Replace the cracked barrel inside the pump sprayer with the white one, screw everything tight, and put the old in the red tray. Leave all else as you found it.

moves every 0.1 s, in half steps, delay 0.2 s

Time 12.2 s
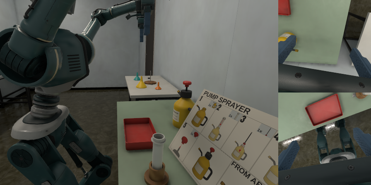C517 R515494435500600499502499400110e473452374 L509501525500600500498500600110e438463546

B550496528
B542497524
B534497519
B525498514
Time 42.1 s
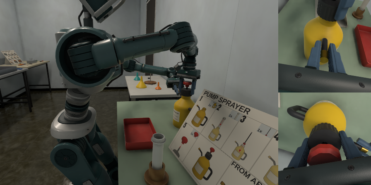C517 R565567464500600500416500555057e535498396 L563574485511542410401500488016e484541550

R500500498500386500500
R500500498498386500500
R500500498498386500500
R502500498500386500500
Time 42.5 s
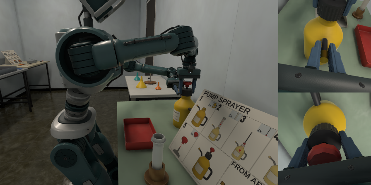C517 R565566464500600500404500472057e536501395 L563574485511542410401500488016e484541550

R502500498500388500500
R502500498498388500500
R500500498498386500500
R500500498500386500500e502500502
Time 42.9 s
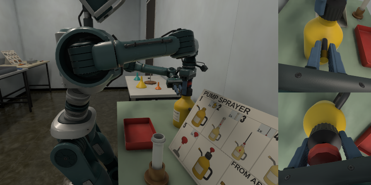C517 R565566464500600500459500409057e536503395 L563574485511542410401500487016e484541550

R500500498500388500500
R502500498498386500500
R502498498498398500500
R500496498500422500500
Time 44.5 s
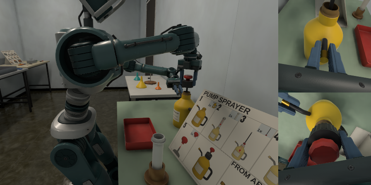C517 R565550464500600499580499440057e535496395 L563574485511542410401500488016e484541550

R500412500500514500500
R500412498500514500500 L500500500500500500528
R499414492500514500500
R498422471500514500500 L500486498
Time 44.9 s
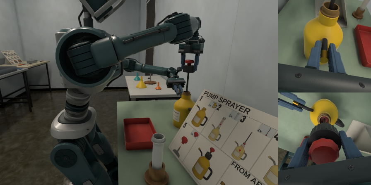C517 R565532464500600499575499434057e532489397 L563574485511542410401500488016e484541550

R497434437500514500500 L501460496
R496446411500516502500e502468413 L501442480510510499500
R496452398502516502500e501470405 L502440456525526497500
R496458396500516502500 L505448434535542495500e583444455
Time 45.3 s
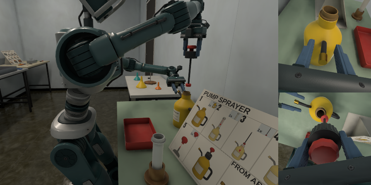C517 R565516457501600499568499426057e530481393 L563570485511542410401500488044e484540551

R496460398500516500500 L506462424539548495500
R496458400500516500500e477470416 L506472430535544497500
R494458400498516502500e472470423 L504480444524532499500
R494462414498514502500e474478438 L503488466514520500500
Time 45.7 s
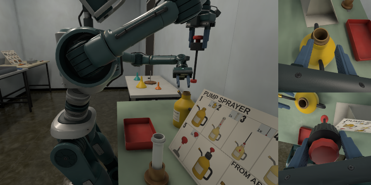C517 R564505432500600500557500418057e528473367 L564558470486564425402502520044e505527537

R497472437500508500500e476480454 L502496486
R500482460e480484471
hold
L500500500500500500500
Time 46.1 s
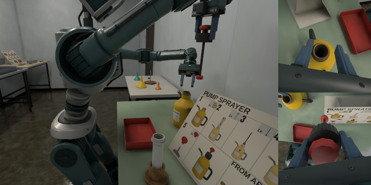C517 R563497415500600500549500413057e523469356 L565556463477571433405500532044e510524531

R500500500 L500500500
R500500500
hold
hold
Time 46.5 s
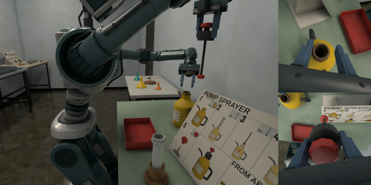C517 R563497414500600500549500413057e523469356 L565556463477571433405500532044e510524531

L501522496
L501542492
L501544494
L500534498
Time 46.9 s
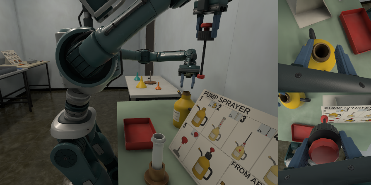C517 R563497414500600500549500413057e523469356 L565559463477571433405500533044e510524531

L498520500
hold
hold
L500498500500500500481
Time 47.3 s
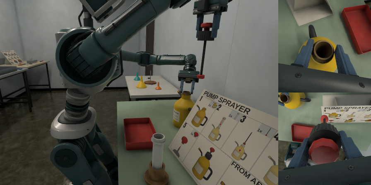C517 R563497414500600500549500413057e523469356 L564565462477571433405500533044e510528530

hold
hold
hold
hold
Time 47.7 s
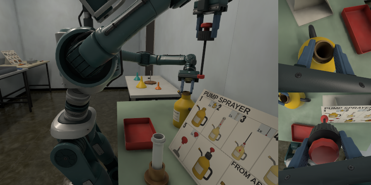C517 R563497414500600500549500413057e523469356 L564565462477571433405500533037e510528531

hold
L500468500
L500434502
L500410502
L500400500e504452501
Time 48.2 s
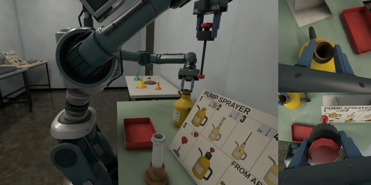C517 R563497414500600500549500413057e523469356 L565560462477571433405500533037e510527531

L500396498e505448497
L498394500e507448495
L488402498500502498500e500454498
L475412494497506492500e495462507
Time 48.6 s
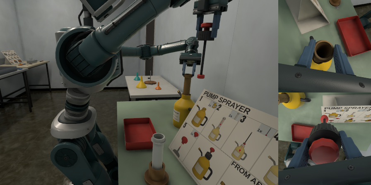C517 R563497414500600500549500413057e523469356 L564536462477571433405500532037e512514530

L441462488490526470500e475500537
L411516484485548445500e457532563
L401548482483560433500
L401560482482564427500
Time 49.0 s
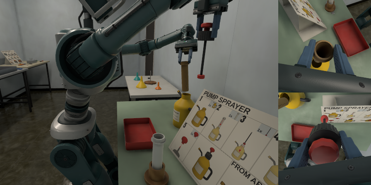C517 R563497414500600500549500413057e523469356 L552527460481572433416523549037e506513537

L404576481482568423500
L411582484487570421500
L419590485491570422500
L427596486492568424500
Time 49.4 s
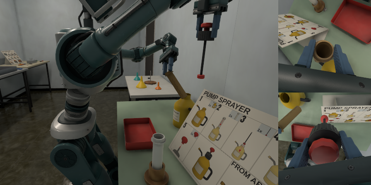C517 R563497414500600500549500413057e523469356 L532542456490573432475564573037e494526548

L435602487494568425500e444546525
L441604488497568423500e445540521
L445604490499568423500e448538513
L447606491501568423500
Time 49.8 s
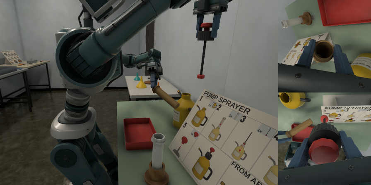C517 R563497414500600500549500413057e523469356 L517564452498574433550559563037e482536554

L447608491504568424500
L447604491506566426500
L455586492505548446500
L467562493502526470500
